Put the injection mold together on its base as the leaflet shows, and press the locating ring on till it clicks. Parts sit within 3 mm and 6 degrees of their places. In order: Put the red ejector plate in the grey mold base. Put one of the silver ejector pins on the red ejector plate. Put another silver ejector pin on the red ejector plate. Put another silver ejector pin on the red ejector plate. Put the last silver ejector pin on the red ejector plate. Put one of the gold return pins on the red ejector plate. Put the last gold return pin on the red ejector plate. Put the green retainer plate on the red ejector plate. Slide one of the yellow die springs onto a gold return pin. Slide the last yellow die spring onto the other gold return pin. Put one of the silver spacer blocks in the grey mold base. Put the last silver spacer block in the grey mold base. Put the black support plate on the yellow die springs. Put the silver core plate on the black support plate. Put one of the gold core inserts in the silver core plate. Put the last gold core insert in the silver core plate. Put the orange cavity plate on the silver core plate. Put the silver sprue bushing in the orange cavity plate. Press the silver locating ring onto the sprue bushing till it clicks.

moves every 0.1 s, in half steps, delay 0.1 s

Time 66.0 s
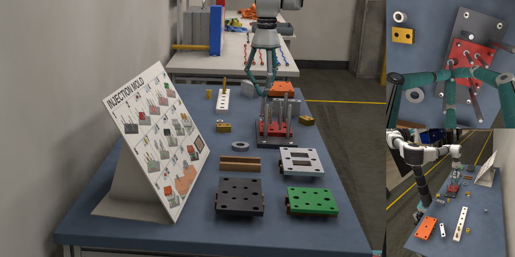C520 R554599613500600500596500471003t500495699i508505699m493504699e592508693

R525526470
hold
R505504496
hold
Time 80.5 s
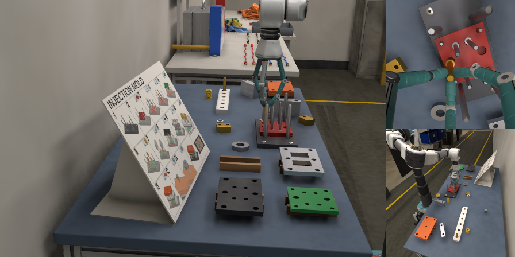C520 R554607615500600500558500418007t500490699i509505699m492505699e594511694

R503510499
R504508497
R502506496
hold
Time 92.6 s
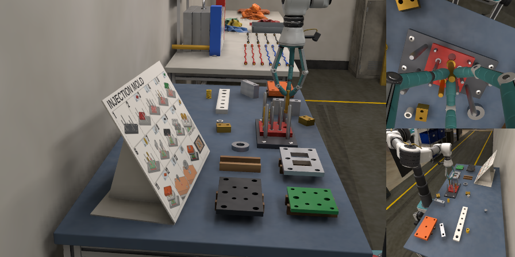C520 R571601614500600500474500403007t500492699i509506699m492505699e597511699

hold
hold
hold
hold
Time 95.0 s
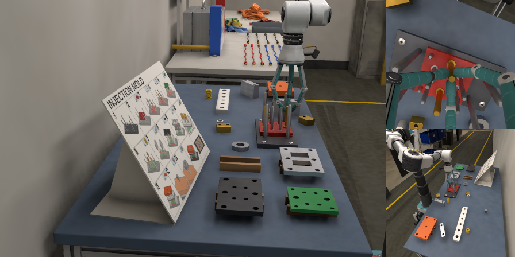C520 R571611614500600500474500403007t500492699i509506699m492505699e598515698

hold
hold
hold
Rt500506498i490495496m510496496
Rt500502499i496498499m503499499
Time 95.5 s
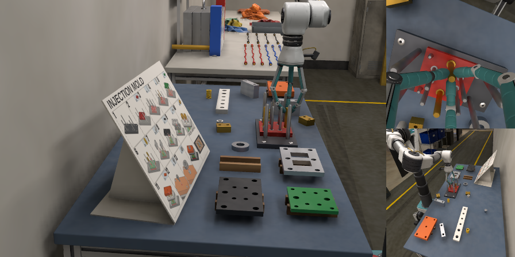C520 R571611614500600500474500403007t500492699i510506699m492505699e598516698

Rt500499500i501500500m499500500
Rt500499500i501501500m499500500
Rt500498500i501501500m499501500
Rt500498500i502501500m498501500
Rt500496500i503502500m497502500
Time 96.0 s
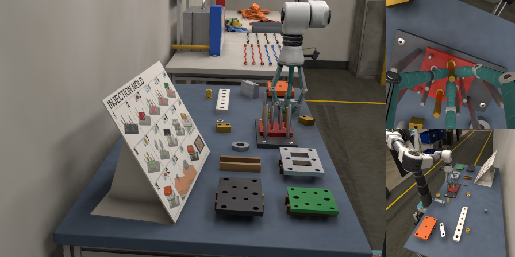C520 R571611614500600500474500403012t500489699i511507700m490507699e598516698

Ri502501500m498501500
Rt500497500
Rt500498500m499500500
R502496496
R504478497
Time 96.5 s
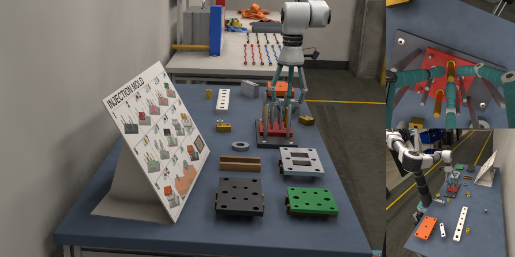C520 R571611614500600500474500403018t500485699i514508700m487508699e598516698

R504456497
R501430498e501458512
R501414498
R501416498
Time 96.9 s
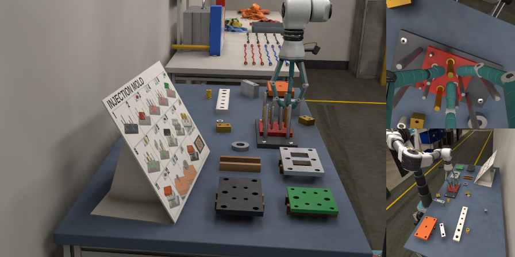C520 R571604614499600500474500403019t500484699i514508700m487508699e598510700

R504430497
R503456499
hold
R501492498
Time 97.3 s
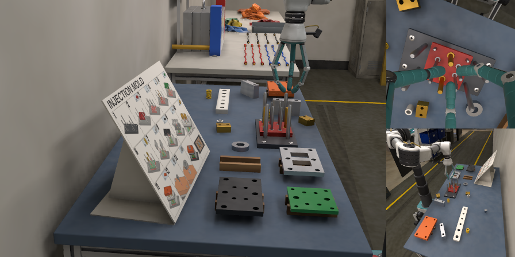C520 R571593614499600500474500403019t500484699i514508700m487508699e598506700

hold
hold
hold
B498504504
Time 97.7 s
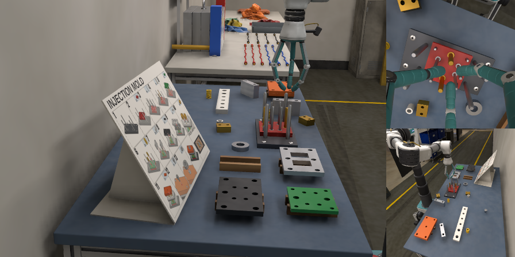C520 R571593614500600500474500403019t500484699i514508700m487508699e598505700

B493514515
B486529530
B480542542
B477549549
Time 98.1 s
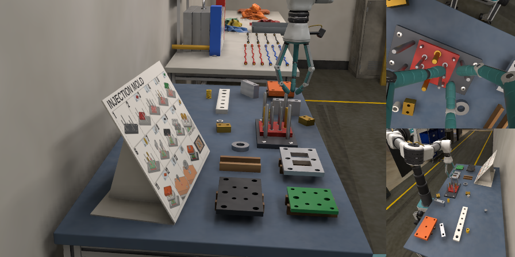C520 R574593597500600499482499402019t500484699i514508700m487508699e593506682

B476548549
B479541544
B485529533
R499500520498500499500 B492514517
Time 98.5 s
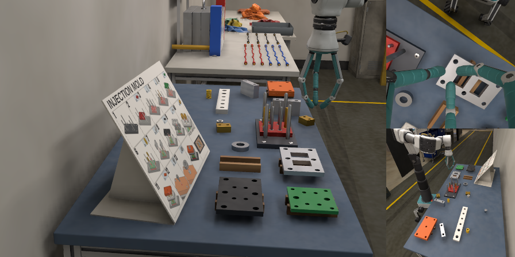C520 R583592562499600501494501400019t500484699i514508700m487508699e591505654

hold
hold
hold
hold
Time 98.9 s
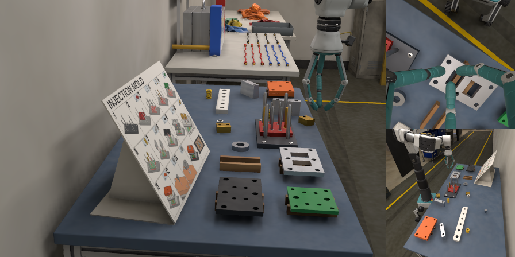C520 R583593565500600500495500400019t500484699i514508700m487508699e592505655

hold
hold
hold
hold
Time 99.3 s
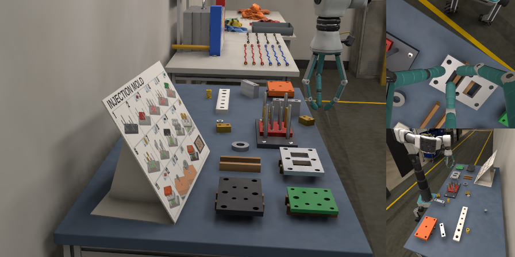C520 R583593563500600500495500400019t500484699i514508700m487508699e591505653

hold
hold
R500502487500492500500t500496500i504502500m496502500 B500500500
R499508470500482500500t500490500i508504500m491505500
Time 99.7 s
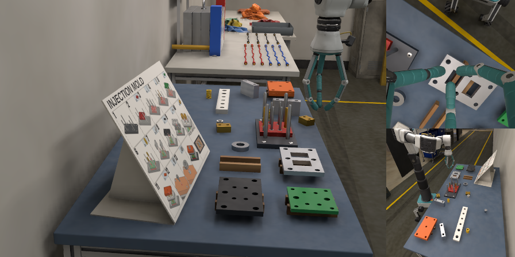C520 R583593563500600500496500400020t500483699i514509700m486508699e591505653

R497516449500470500500t500486500i513507500m487507500
R495520436500462500500t500484500i515508500m485509500
R493524427500458500500t500483500i515509500m485509500
R492524424500454500500t500483500i515509500m485509500
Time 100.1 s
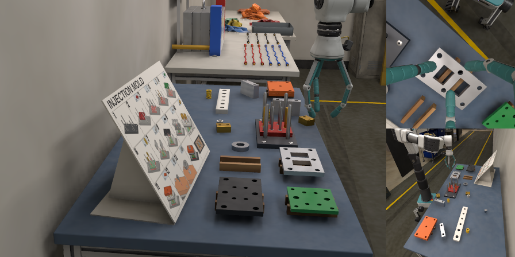C520 R582596554500600500516500401060t500464700i531518700m469518699e586507643

R493524422499452502500t500483500i515509500m485509500
R493524422499452502500t500483500i515509500m485509500
R492524424499452502500t500483500i515509500m485509500e482508430
R492526424499454502500t500483500i515509500m485509500e484506426
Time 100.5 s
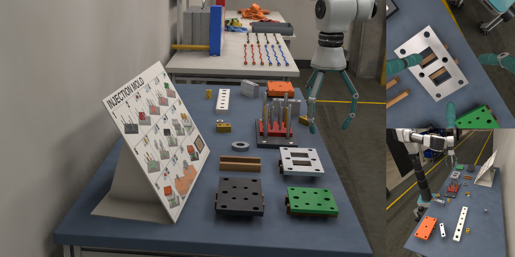C520 R580601541500600500542500409104t500441700i550529700m450529700e582510630

R490526423499454502500t500483500i515509500m485509500
R493526422500454500500t500483500i515509500m485509500
R493524422500452500500t500483500i515508500m485508500
R493524422498452499500t500485500i514507500m486507500
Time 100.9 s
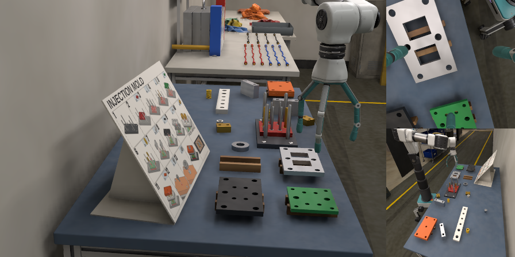C520 R578605528500600501565500424150t500418700i570541700m430541700e580511617

R492524424497452501500
R492526424497452501500t500497500
R492526424499452502500
R492526424499454502500
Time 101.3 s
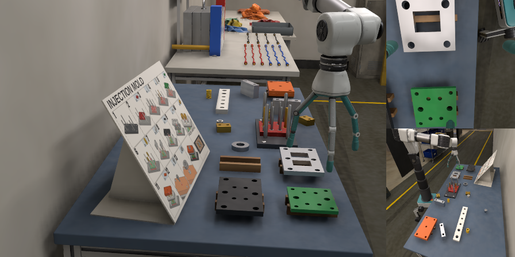C520 R576610515501600500584499446169t500409700i579545700m421545700e580514604

R493524422499454502500
R492524424499454502500
R492524424499454502500
R492524428499456502500e516510425
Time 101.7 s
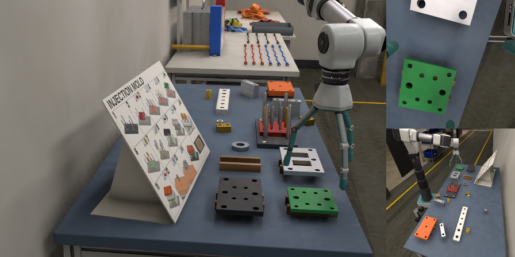C520 R574615503500600500596500470169t500409700i579545700m421545700e581517590

R494520438499462502500
R496514451499470502500
R498506470
hold
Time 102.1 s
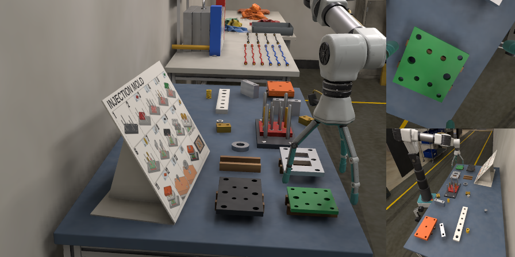C520 R572618494500600500599500489169t500409700i579545700m421545700e584518581

R502500496500498500500
hold
hold
hold
R501510494
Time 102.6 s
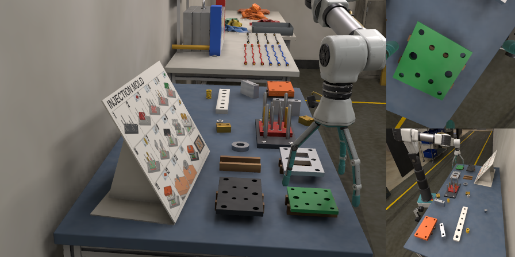C520 R572618493500600500600500490169t500409700i579545700m421545700e584518580

R499522488
R498530486500498500500
R498530486
R498528490
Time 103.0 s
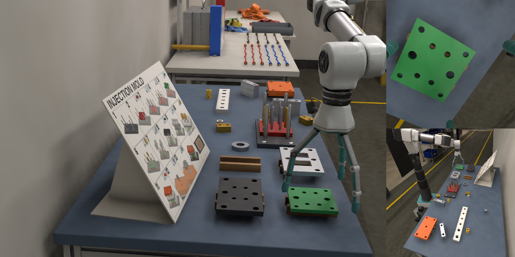C520 R572622492501600500600499491169t500409700i579545700m421545700e585521578

R501526494
R502518496499500502500
hold
hold
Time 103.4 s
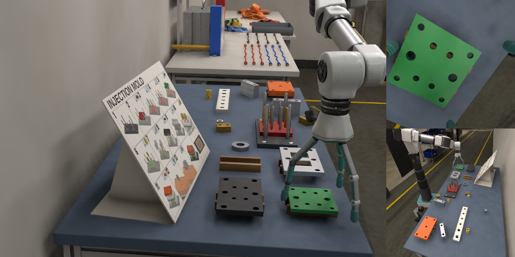C520 R571626491500600500600500491169t500409700i579545700m421545700e586523577

R503498499
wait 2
Rt500504500i497499500m504498500
hold
Rt500504500i497499500m504498500
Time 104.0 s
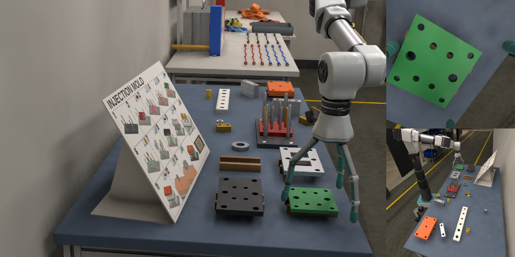C520 R571626491500600500600500491161t500413700i576544700m425543700e586523577

Rt500504500i497498500m504498500
Rt500504500
Rt500499500i497498500m503498500
Ri497499500m503498500
Ri498499500m503498500
Ri498499500m503498500
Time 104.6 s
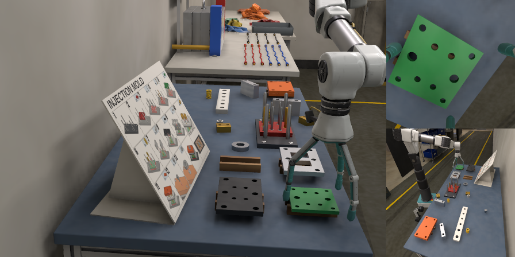C520 R571626491500600500600500491152t500413700i570541700m432539700e586523577

Ri498498499m503498500
Rm503498500
Ri497498500m503498500
Ri496498500m504498500
Ri496498500
Ri496498500m504498500
Ri496498500m504498500
Ri496498500
Ri496498500m504498500
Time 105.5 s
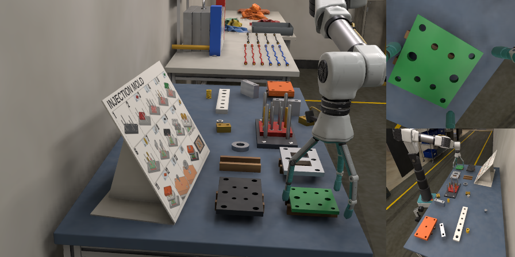C520 R571626491500600500600500491139t500413700i561535700m440534700e586523577

Ri496498500m504498500
Ri496498500m504498500
Ri496498500m504498500
Ri496497500m504498500
Ri496497500m504498500
Ri496497500m504498500
Ri496498500m504498500
Ri496498500m504498500
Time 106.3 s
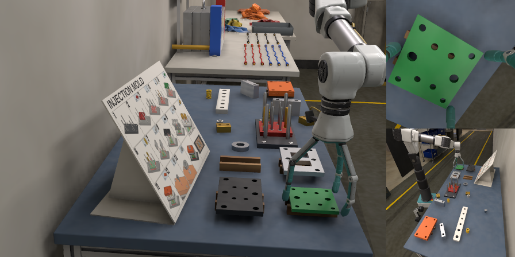C520 R571626491500600500600500491124t500413700i552530700m450529700e586523577

Ri496498500m504497500
Ri496498500m504497500
Ri496498500m504497500
Ri496498500m504498500
Ri496497500m504497500
Ri496497500m499500500
Ri496497500
Ri496497500
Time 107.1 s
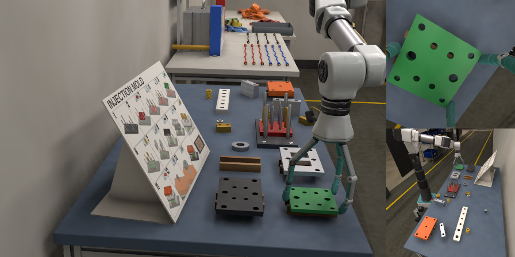C520 R571626491500600500600500491114t500413700i543525700m454526700e586523577

Ri496497500
Rt500502501i497498500m503499500
Rt500508502i491495499m510494499
Rt500514502i485491498m517490498
Rt500515502i483489497m516490498
Rt500518502i486487497m514489498
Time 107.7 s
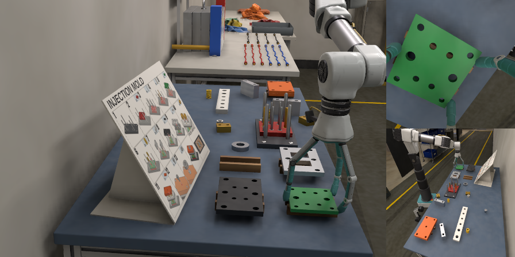C520 R571626491500600500600500491102t500416700i535524699m463524699e586523577

Rt500520502i491486498m509488498
Rt500518502i493486498m505488499
Ri494485498
hold
R503496499i495484499m504487499
R503482499
R502466505
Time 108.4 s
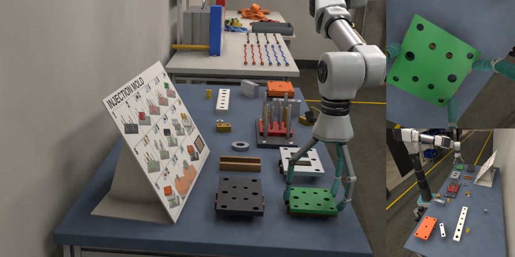C520 R571626491500600500600500491098t500415699i533522699m466523699e586523577

R499458524i496484498m503488499
R496462552e477470553
R492464586m502488498e471468586
R488462611e470462611
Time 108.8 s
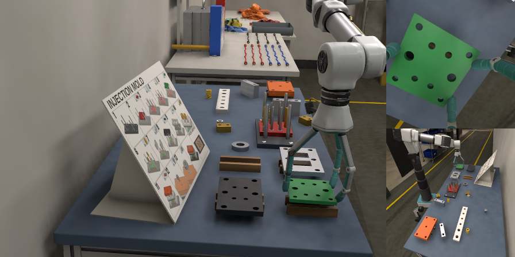C520 R571620496500600500600500491098t500414699i533521699m466522699e583518585

R487460626i496485498m501488499
R487458630
R486458632
R484458631i488491497m512492498
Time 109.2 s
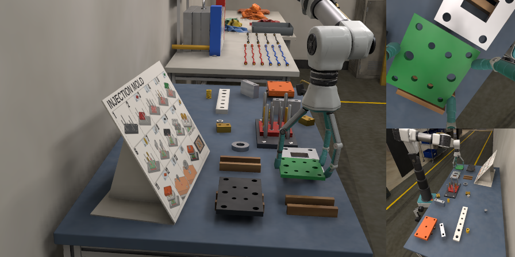C520 R569614517500600499600500491099t500414699i533521699m465521699e579512608

R484460631e506464624
R487460630e514462626
R487460630i491487497m508489497e521462621
R489460631
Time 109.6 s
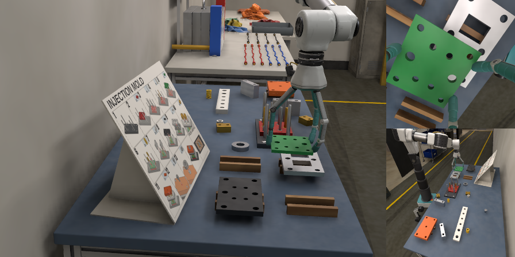C520 R566608540500600499600500491096t500416699i531524699m468523699e582506629

R486458632i492485498m507488498
R486460632
R486460632
R486462632
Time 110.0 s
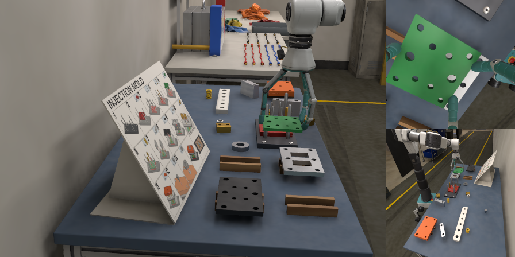C520 R563601562500600499600500491095t500415699i531523699m468523699e589502650

R486466632e565476610
R486472632t500518503i493485497m506488498e566476599
R487480630
R488488624
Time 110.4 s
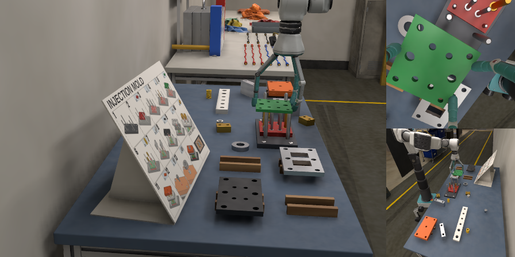C520 R561596585500600499600500491095t500415699i531523699m468522699e601498667

R490498603m505489499
R493504575
R497504541i494485498
hold
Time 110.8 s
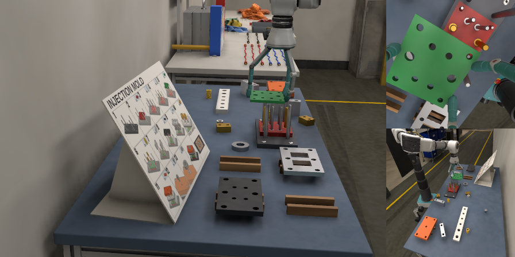C520 R559597602500600499600500491096t500415699i531523699m468522699e609498676

R501498503
hold
Ri494484498m504488498
hold
R512496508500500500500
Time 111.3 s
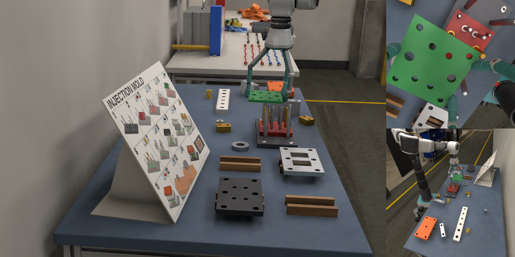C520 R559597604500600500600500491096t500414699i531522699m468522699e609498676

R529498526
R545502543498498499500
R557504554497498496500i495485498m503489499
R553512550
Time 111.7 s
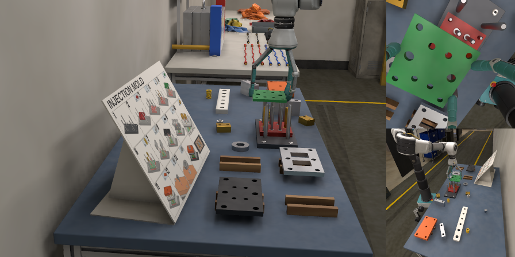C520 R565598609501600499600499492096t500414698i531522699m468522699e616499682

R540526536
R524530519
R512522506
hold
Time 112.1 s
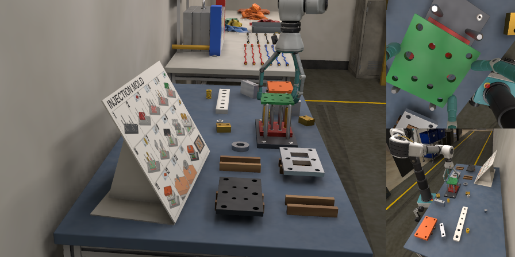C520 R570602614502600498600498492096t500414698i531522699m468522699e620501685

Rm502488499
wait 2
R503498499
R503502499
R503506499
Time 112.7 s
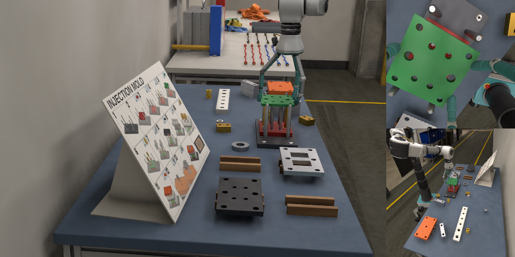C520 R570603614502600498600498492096t500414698i531522699m467521699e621501685

R504508497e500498500
R504508497
hold
R503504499
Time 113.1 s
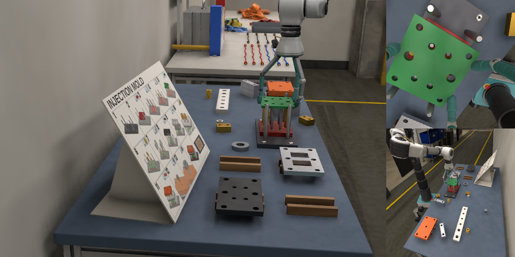C520 R570605614502600498600498492096t500414698i531522699m467521699e620501685

R503504499
R503506499
R504508497
R504508497
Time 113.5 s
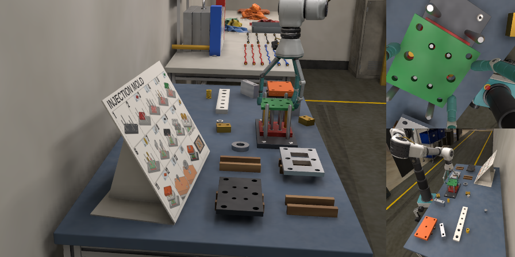C520 R570606615502600499600498492096t500414698i531522699m467521699e620502685

R502510496
R501508498
hold
hold
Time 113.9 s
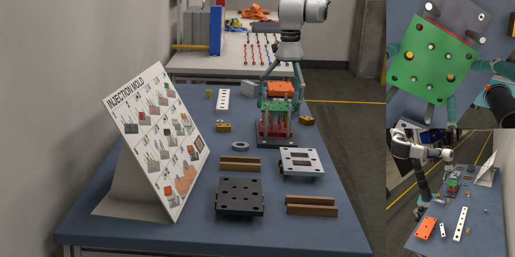C520 R570608614502600498600497492096t500414698i531522699m467521699e619502684

hold
hold
R504518497
R504540497
R503554499
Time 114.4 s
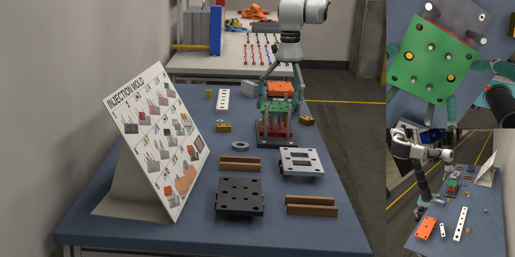C520 R570610614502600499600498492096t500414698i531522699m467521699e619503684

R501554498
R503544499
R504536497
R503528499
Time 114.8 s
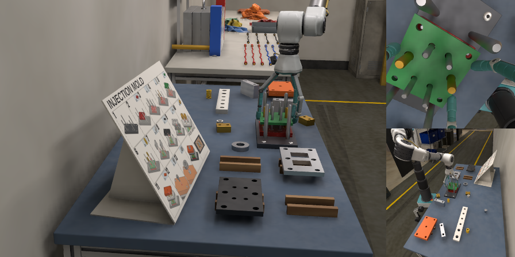C520 R570620614503600499600497492096t500414698i531522699m467521699e617507682

R503524499
R503516499
hold
hold
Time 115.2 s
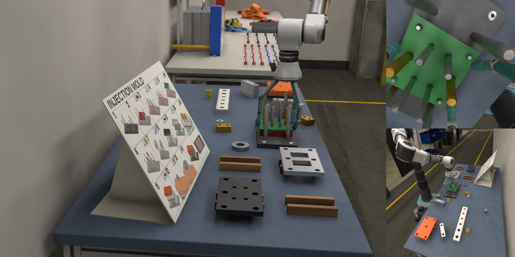C520 R570624615502600499600497492096t500414698i531522699m467521699e616508681

hold
Rt500509502i498493499m501494499
Rt500501500i500500501m500500501
Rt500499500i501500500m499500500
Rt500499500i502501500m498501500
Rt500498500m497501499
Rt500498501i503501500m497501500
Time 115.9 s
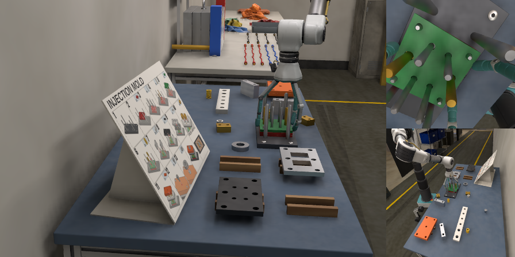C520 R570624615502600498600498492101t500411698i533524699m465523699e616508681

Rt500494501i513505500m488505500
Rt500492501i524510500m479510501
Rt500495500i529513500m472514500
Ri530515500m470516500
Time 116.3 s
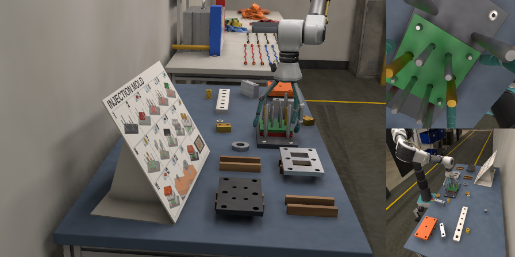C520 R570624614502600498600498492139t500403699i556533700m444533700e616508681

Rt500500501i522512500m478512500
hold
hold
Rt500501500
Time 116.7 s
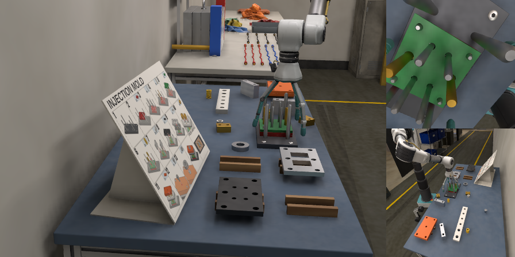C520 R570624615502600498600498492172t500404700i578545700m422545700e616508681

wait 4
R501486498
R501466498e507482508
R501438498
R504408497t500501500
R504390497t500502500
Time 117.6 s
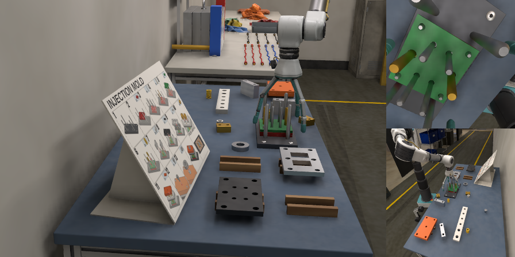C520 R570618615502600498600498492172t500404700i578545700m422545700e618505683

R504380497t500503500
R503390499t500504500
R503408499501498498500t500504500
R503436499
